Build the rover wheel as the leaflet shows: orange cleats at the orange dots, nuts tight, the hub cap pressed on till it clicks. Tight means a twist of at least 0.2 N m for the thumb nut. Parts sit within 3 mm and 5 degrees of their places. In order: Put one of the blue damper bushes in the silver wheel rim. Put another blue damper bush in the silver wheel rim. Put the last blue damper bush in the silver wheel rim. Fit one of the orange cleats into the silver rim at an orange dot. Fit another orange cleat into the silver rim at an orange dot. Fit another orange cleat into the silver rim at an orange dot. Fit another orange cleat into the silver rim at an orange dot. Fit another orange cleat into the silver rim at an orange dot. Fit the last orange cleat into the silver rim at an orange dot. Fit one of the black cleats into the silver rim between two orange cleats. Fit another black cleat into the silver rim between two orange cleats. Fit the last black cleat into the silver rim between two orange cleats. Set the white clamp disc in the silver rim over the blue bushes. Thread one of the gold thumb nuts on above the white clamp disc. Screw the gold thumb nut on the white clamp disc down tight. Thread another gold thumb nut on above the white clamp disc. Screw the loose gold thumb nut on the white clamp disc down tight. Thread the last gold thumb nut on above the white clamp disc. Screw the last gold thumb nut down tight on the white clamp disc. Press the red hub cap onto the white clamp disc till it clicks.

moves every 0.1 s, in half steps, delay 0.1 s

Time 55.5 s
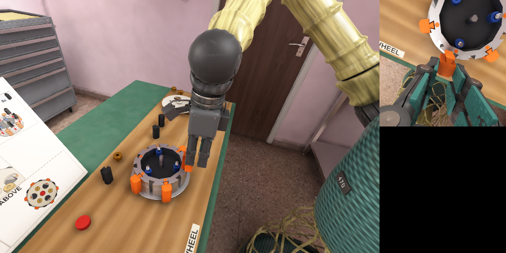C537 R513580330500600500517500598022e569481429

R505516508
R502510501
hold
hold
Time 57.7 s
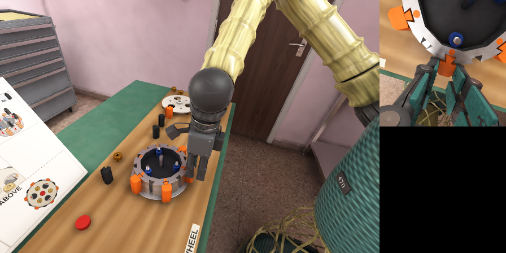C537 R514596331500600500522500598023e564486427

hold
hold
hold
hold
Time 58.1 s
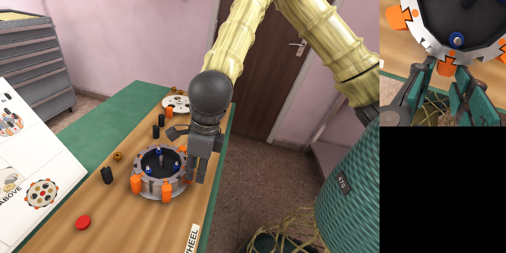C537 R514596331500600500522500598032e564486427

R500480500
R500458504
R494438525500502500500
R486432548500506500512
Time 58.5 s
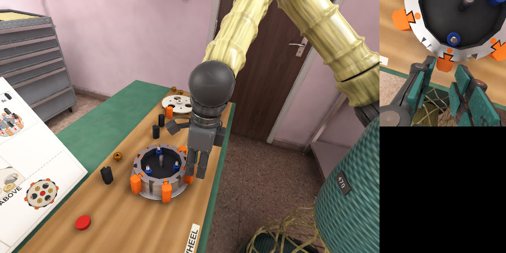C537 R514590332500600500522500597032e566484428

R477446578500508500500
R472468598500508500500
R470488608500510500500e545524568
R469500613500510500500
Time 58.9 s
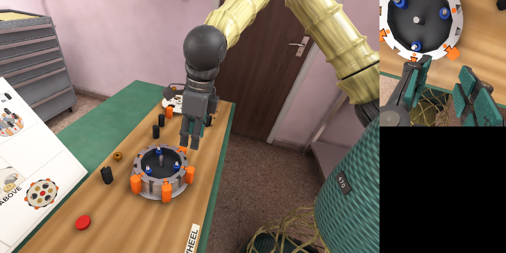C537 R509580350500600499528501596044e577483439

R467508612500510500500
R469512610503510499500
R469516610503508499500
R469520610502508501500
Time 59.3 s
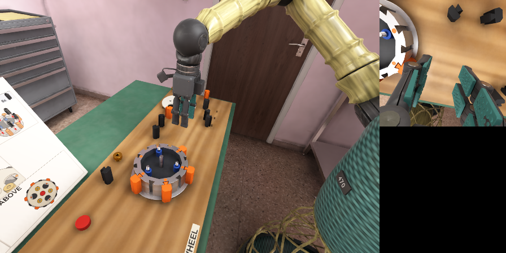C537 R502582375500600499535501594044e586489453

R470524611502510501500
R470528608502510501500
R472528598503508499500
R476528584503508499500
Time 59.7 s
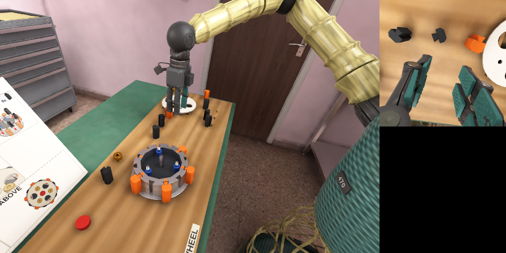C537 R495587400500600499542501591044e593496462

R483522558502506501500e507526519
R489516533502504501500e504518512
R496508514502502501500
hold
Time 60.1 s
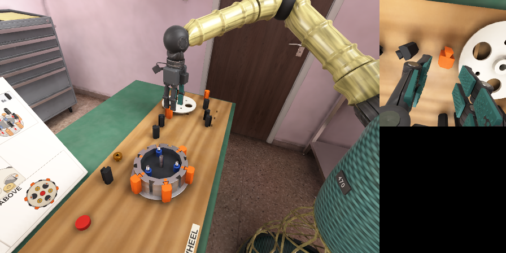C537 R492592412500600500545500589044e595502466

hold
R499500497
hold
hold
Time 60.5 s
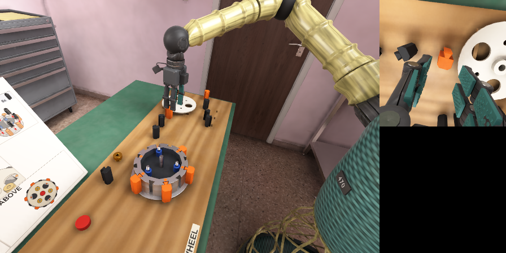C537 R492592412500600500546500589044e595502466

hold
R499498497
hold
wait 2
R501510498
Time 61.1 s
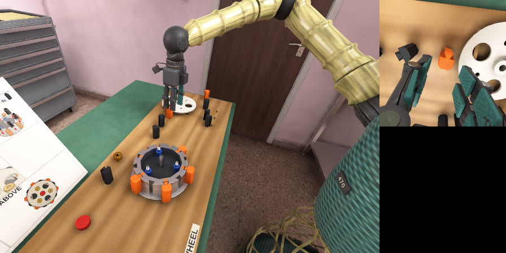C537 R492592411500600500546500589044e595501466

R501522498
R501526498
R501524498
R501518498
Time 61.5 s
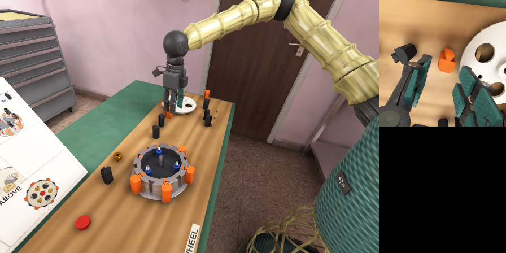C537 R492596411500600500546500589044e594503466

R500512500
R500506500
hold
R501500498500502500460
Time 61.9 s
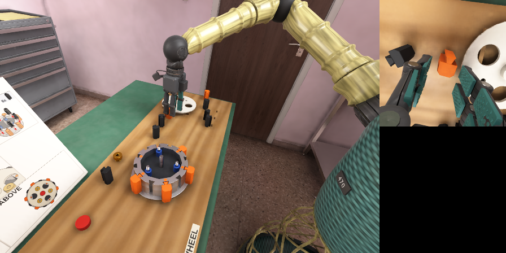C537 R492599411500600500546500589044e593504466

R501500498500500500460
R500500500500500500462
hold
hold
